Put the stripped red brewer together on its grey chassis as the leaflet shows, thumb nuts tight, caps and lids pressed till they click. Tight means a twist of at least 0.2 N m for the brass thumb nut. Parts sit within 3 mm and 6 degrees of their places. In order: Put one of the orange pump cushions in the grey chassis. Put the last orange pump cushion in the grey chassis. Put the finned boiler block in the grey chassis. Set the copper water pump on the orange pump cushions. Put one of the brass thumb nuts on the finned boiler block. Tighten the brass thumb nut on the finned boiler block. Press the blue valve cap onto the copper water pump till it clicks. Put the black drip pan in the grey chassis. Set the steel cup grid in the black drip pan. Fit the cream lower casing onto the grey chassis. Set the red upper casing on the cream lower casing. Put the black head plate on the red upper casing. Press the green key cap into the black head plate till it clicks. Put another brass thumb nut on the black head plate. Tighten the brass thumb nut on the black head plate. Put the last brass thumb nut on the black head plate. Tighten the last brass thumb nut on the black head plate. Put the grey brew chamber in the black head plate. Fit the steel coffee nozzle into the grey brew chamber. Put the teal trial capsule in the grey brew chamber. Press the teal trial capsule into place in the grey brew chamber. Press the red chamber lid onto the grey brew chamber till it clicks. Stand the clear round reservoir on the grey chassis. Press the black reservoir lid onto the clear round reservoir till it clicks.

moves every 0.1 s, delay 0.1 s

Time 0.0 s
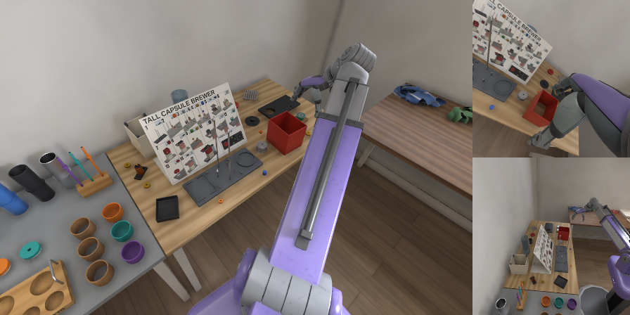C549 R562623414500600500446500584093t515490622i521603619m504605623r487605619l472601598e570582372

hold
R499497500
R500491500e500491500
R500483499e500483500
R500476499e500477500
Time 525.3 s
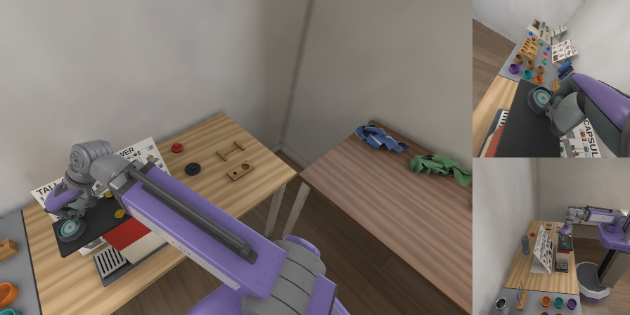C549 R392648322494600498405493469000t522545580i518550619m506536587r491531578l480532571e442605323

R500501499
R500501499
R500502499
R501502499i499501500
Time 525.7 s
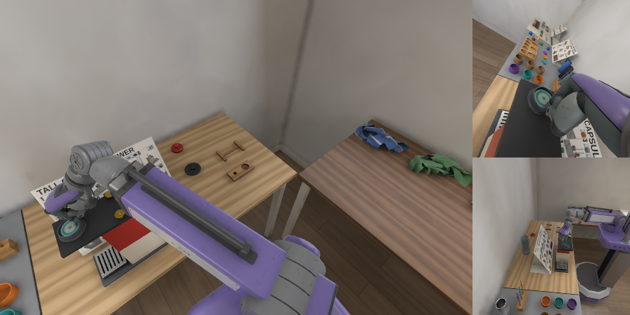C549 R392649322494600498405493469000t522545580i518549619m506536587r491531578l480532571e442605323

R501502498
hold
R500503499
R500503499i499502501
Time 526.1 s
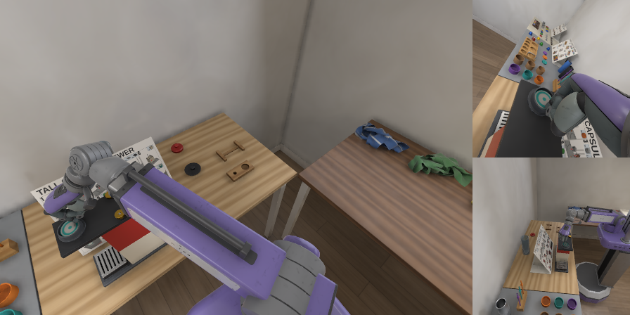C549 R392649321493600498405493469000t522545580i518548619m506536587r491531578l480532571e441605322

Ri499503501
Ri499504501
hold
Ri499504501
Ri499505501
hold
Ri499505502
R500503499
hold
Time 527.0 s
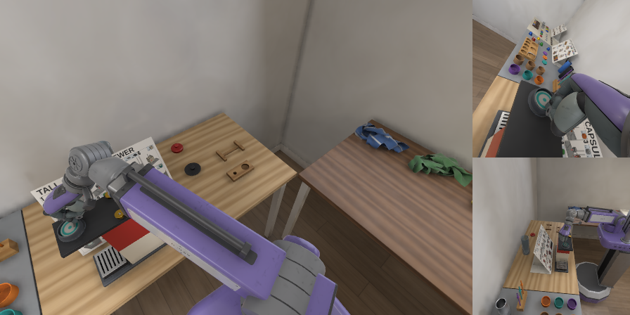C549 R391649321493600498405493469000t522545580i518549619m506536587r491531578l480532571e441605322

R500503499i499505502
hold
Ri499506502
hold
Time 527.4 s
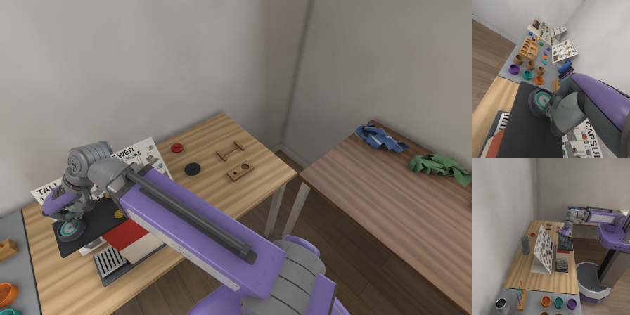C549 R391649320493600498405493469000t522545580i518550619m506536587r491531578l480532571e441605322

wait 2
R501495500
R501488500
R501483500i500499500
R501483500i501496499
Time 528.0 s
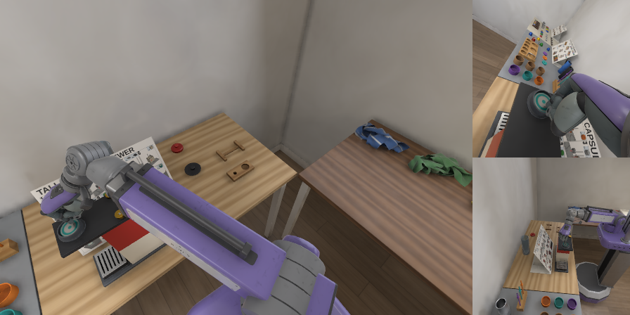C549 R391646320494600498405493469000t522545580i517554621m506536587r491531578l480532571e441602321

R501489500
hold
Ri500499500
hold
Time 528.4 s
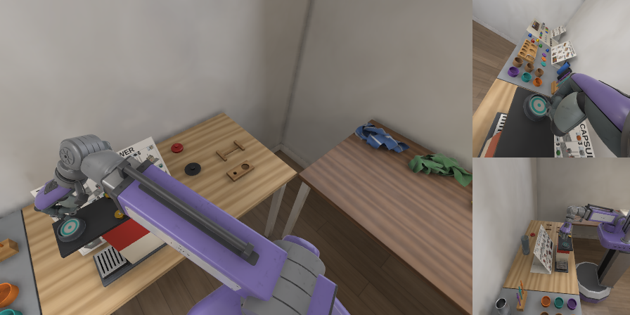C549 R391642320494600498405493469000t522545580i518550619m506536587r491531578l480532571e441600321

hold
Rt505506503i499510503m500503507r500500501
Rt519520508i499543502m498525529r499507516l499502506
Rt528533507i503571488m497572534r494546539l493519524
Rt528541498i506574470m499597509r492585529l482558528
Rt517540485i508545473m501583482r494592499l479577506
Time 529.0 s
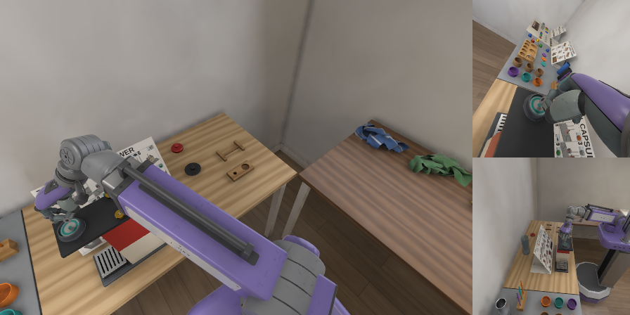C549 R391642320494600498405493469001t540563589i517593622m504565618r489543600l478537582e441600321

Rt506527484i507518485m501544476r498560482l487564485
Rt498513490m500510492l496528486
Rt497500501i503499501m500492507r500507494l501508493
Rt496491510i502492508m500457522r500484511l501496503
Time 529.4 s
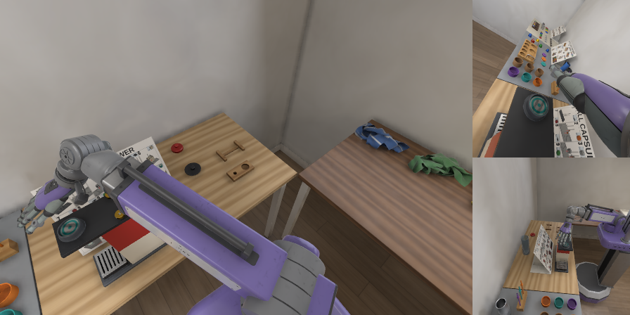C549 R391642320494600498405493469024t558603574i526638595m504646602r483634600l459615587e441600322

Rt490485516i503485513m501408505r504432517l506465516
Rt478482515i502480515m501400468r507400485l515429504
Rt474487511m501434455r507417457l519425477
Rt479494503r504460457l507451468
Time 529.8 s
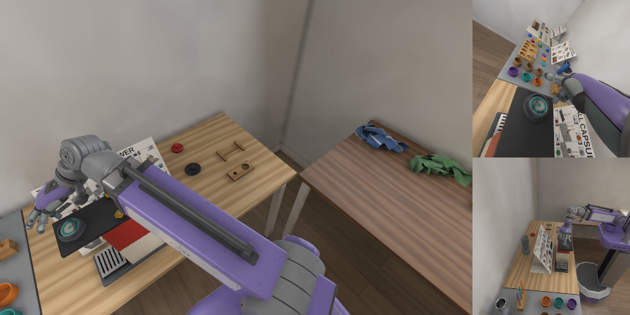C549 R391642320494600498405493469000t550585593i529620611m505540600r489547606l473561600e441600322

Rt486494500i500496502l509483473
Ri500497502m500498492r501498491
R503499501500500499500t499492496i500495502r500499497l502499497
R512501506496501497500t500490500r500499497l501500497
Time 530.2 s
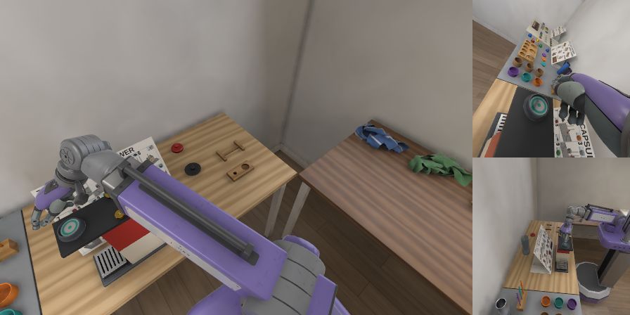C549 R391642320494600498405493469000t533589595i529614614m506530578r492527572l480529568e441600322

R522504512491503495500t499495500r500500498
R527505514489504494500t499497500
R527505514489504494500r500500499
R527505514489504493500
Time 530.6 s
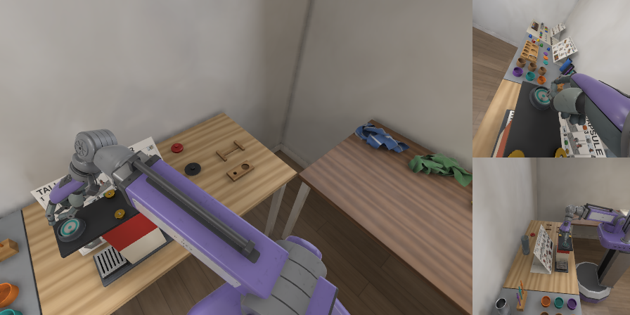C549 R399644324499599488404496473000t533578594i529610615m506529574r492526569l481529565e445601327

R525506513490504493500
R516508508493502496500
R507509503
R502508500
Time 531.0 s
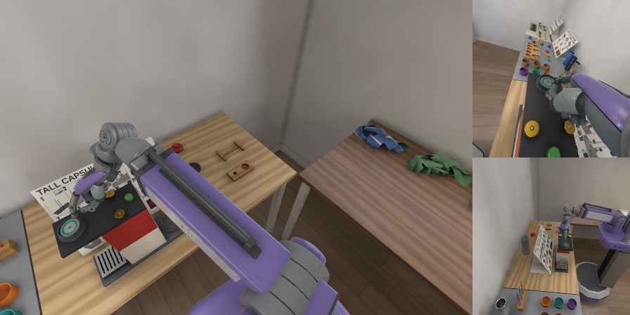C549 R408647328506596473402500478000t533578594i529610615m506529574r492526569l481529565e451605335

R501507500
hold
hold
hold
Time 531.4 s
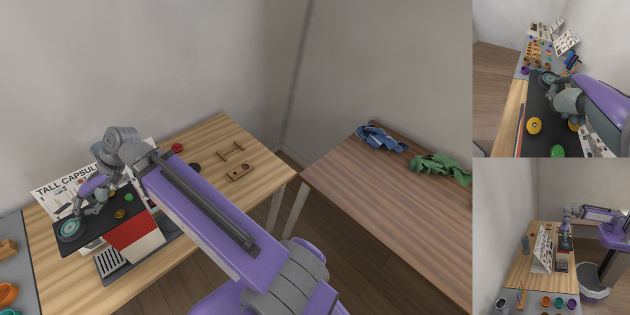C549 R408650328507596473403500478000t533578594i529610615m506529574r492526569l481529565e451607335

R498498500
R495498499501501500500
R496499499
R499501499
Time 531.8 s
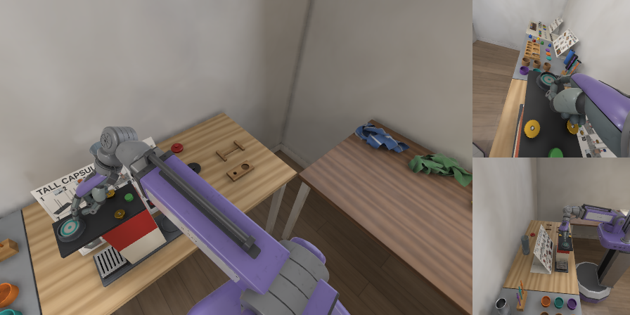C549 R407650328506596474402501479000t533578594i529610615m506529574r492526569l481529565e449606335

hold
R501501499
R501501499
R500501499
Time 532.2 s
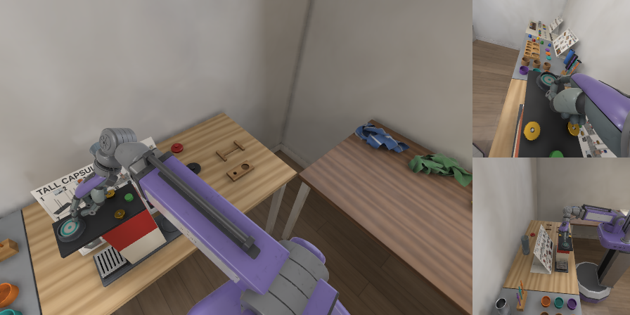C549 R406650327506596474402501479000t533578594i529610615m506529574r492526569l481529565e449607334

R500501499
hold
R501501499i499499501
hold
